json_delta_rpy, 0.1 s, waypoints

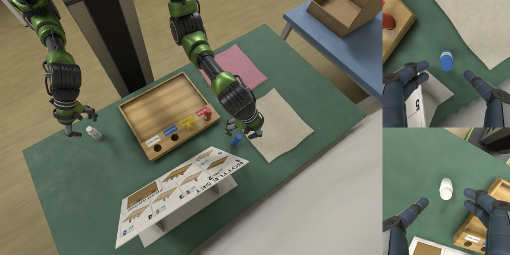R 267 -294 128, 0 -1 -100, -50 86 -1, 60, tips 0 -39 146, 12 38 146, -12 38 147. L 622 189 128, 0 0 -100, 76 65 0, 60, tips 0 39 146, 12 -38 146, -12 -38 146. Base. Camera 746 -126 844, -32 22 -92, 55 84 1

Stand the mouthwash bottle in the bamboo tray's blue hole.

{"right": {"position": {"x": -0.1, "y": -0.4, "z": -0.3}, "rotation": {"roll": 0.5, "pitch": -0.2, "yaw": 0.7}, "grip": 0.47, "thumb": {"thumb_x": 0.0, "thumb_y": 0.1, "thumb_z": 0.0}, "index": {"index_x": 0.0, "index_y": -0.1, "index_z": 0.0}, "middle": {"middle_x": 0.0, "middle_y": -0.1, "middle_z": -0.3}}, "left": {"position": {"x": 1.0, "y": 2.0, "z": -69.2}, "grip": 0.31, "thumb": {"thumb_x": 0.0, "thumb_y": -11.4, "thumb_z": 0.1}, "index": {"index_x": 0.0, "index_y": 11.0, "index_z": 0.1}, "middle": {"middle_x": 0.0, "middle_y": 11.0, "middle_z": 0.1}}, "base": {"forward": 0.4, "left": 0.0, "turn_left": 0.0}}
